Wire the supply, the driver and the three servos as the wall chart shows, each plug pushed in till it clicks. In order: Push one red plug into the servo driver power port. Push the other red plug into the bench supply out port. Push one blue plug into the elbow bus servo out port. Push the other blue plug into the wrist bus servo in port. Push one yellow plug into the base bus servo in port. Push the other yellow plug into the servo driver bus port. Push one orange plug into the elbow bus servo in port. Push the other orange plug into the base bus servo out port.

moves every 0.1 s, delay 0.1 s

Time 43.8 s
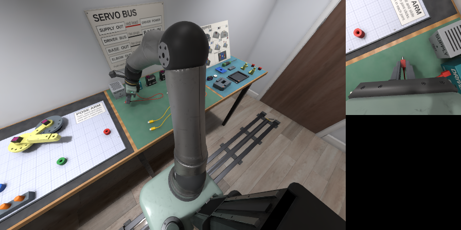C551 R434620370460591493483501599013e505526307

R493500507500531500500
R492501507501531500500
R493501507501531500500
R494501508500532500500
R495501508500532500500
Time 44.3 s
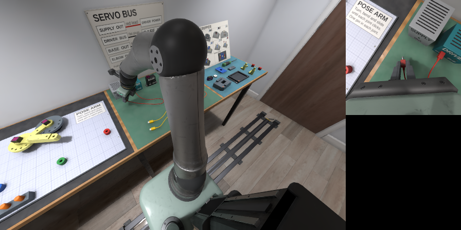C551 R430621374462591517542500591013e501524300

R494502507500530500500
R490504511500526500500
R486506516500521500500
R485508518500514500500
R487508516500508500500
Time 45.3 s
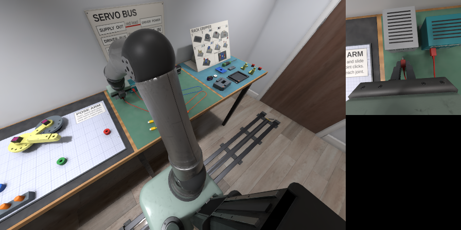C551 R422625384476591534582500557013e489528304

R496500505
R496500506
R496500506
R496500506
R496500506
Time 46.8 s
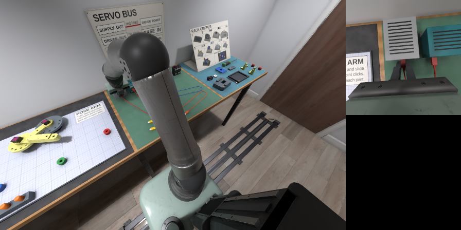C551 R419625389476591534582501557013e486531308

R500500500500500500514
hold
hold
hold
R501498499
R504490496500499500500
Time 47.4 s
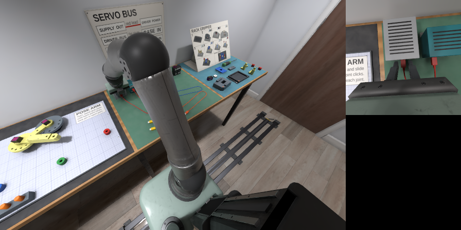C551 R419625389476591534582501557027e486530308

R509481494500497500500
R520480496501492500500
R530484500501486500500
R542491506500480501500
R551498511500477501500
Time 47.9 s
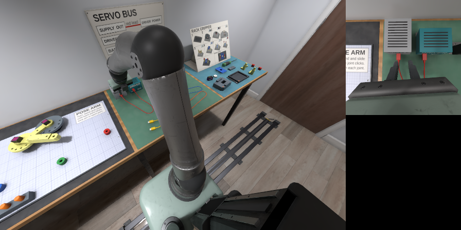C551 R429616388470591530572500570027e499526304

R555502513500476501500
R555502513500475501500
R555502513501475501500
R555502513501475501500
R555502513500475501500
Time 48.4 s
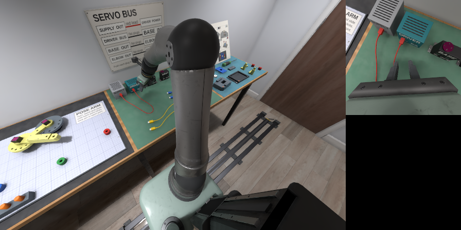C551 R460617394458590514533500594027e513526309

R555502513500476501500
R555503512500476501500
R555503512500476501500
R548504511500477501500
R538506508500480500500
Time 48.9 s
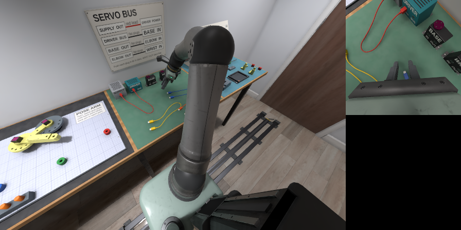C551 R490618401454588494488500599027e525533322

R525511505500485500500
R513515502500491500500
R506511501500496500500
hold
hold
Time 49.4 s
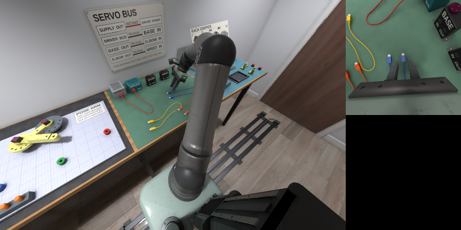C551 R500623402455588484468500595027e529537328

hold
R497505499
R494510498
R493513497
R493513497
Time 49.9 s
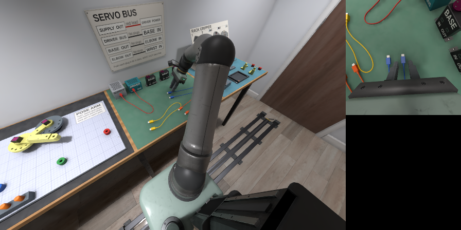C551 R498627402456588484468500595027e529538328

R494512498
R495509499
R497505499
hold
hold
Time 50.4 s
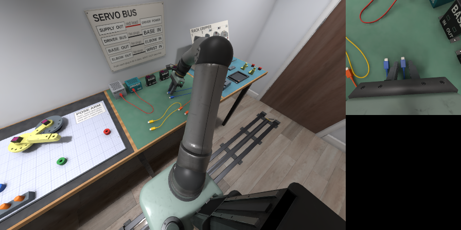C551 R496631401456588484468500595027e528538329

hold
R500500500500500500473
hold
hold
hold
R500494501500501500500
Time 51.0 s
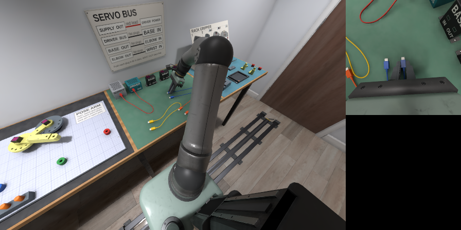C551 R496631401456588485468500595013e528538329

R501483502500504500500
R504476507500509500500
R509477515500515500500
R514483524500521500500
R519492531500527500500
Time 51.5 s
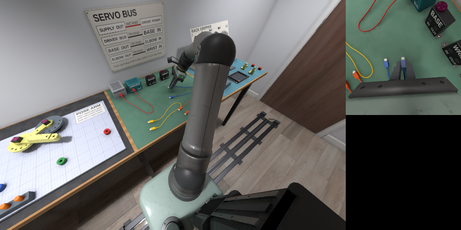C551 R500620407453588495490501599013e528536326

R522498536500530500500
R524501539500531500500
R526501541501531500500
R527501542501531500500
R525502540501531500500
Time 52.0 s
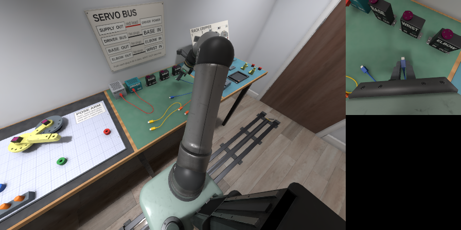C551 R514620429458588521547501588013e529540331

R523502537501531500500
R518503534500527500500
R511505534500520499500
R502508531500513499500
R494509524501508500500
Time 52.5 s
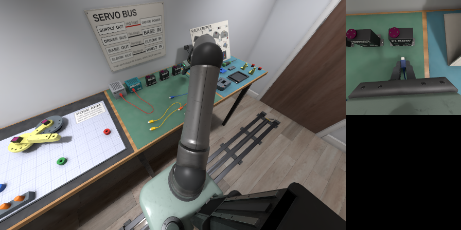C551 R522623448471588537580501560013e525547340

R493507516501504500500
R496503507
hold
hold
hold
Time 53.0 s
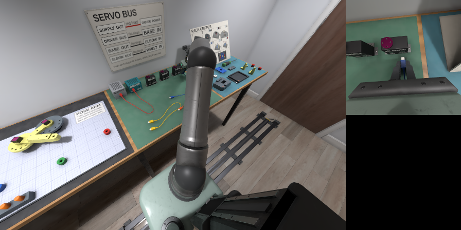C551 R520625452473588539582500557013e524550343

R498500502
R496500505
R496500506
R496500505
R496500505
R496500506
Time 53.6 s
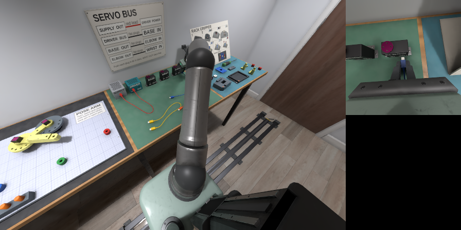C551 R518624454473588539582501557013e523552345

R497500506
R496500506
R495500507
R494500508
hold
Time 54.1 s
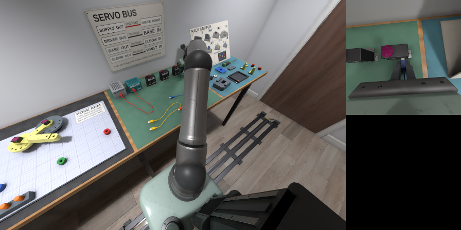C551 R517624457473589537582501557013e522554347

hold
R498500501
R500500499
hold
hold
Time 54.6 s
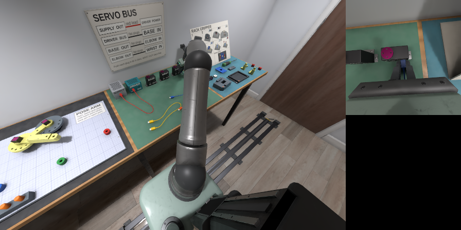C551 R517624457473588539582500557013e522554346

R500499499500500500514
hold
hold
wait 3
R500499499
R503490493500498500500
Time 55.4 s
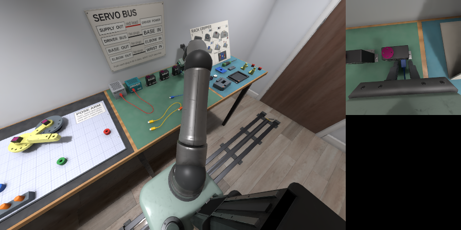C551 R517624457473588539582500557027e522553346

R505481486500496500500
R503480476500490500500
R496486465499482500500
R490493452499473499500
R486499441499466499500
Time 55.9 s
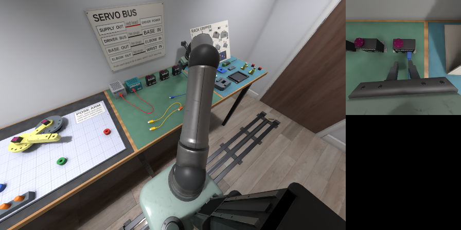C551 R516616443466588532568500573027e526543335

R484502436499464499500
R484503434499463500500
R484503433499463500500
R486503436499464499500
R488503446499466499500
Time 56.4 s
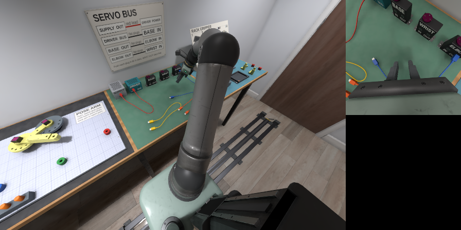C551 R508617408455589504507500600027e529533320

R492506459499471499500
R494512472499480499500
R496515482499489500500
R499511492499495500500
R500504498
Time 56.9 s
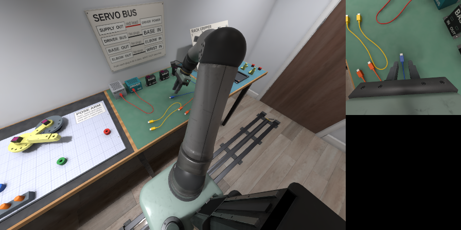C551 R504623391458589486469500595027e528531318

hold
hold
R498505499500499500500
R496510498
R494513498500499500500
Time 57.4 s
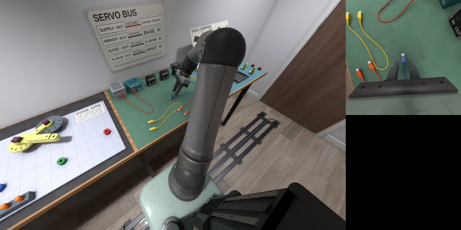C551 R503624391458590485467501594027e528532319

R494514498500499500500
R495513498500499500500
R496509499
R497504499
R499501500
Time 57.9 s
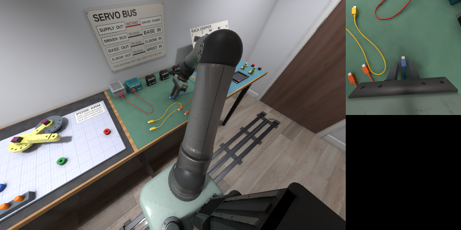C551 R500631390458590484466501594027e528533321

hold
hold
R500500500500500500473
hold
hold
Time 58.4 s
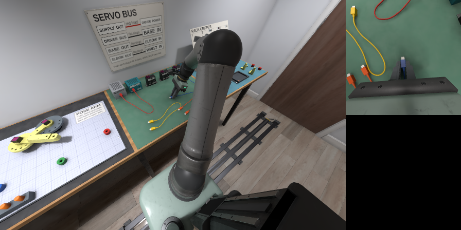C551 R500631390458590484466501594013e528533321

hold
R500498500
R500489501500503500500
R499479504500507500500
R497476511500513500500
R495480519500519500500
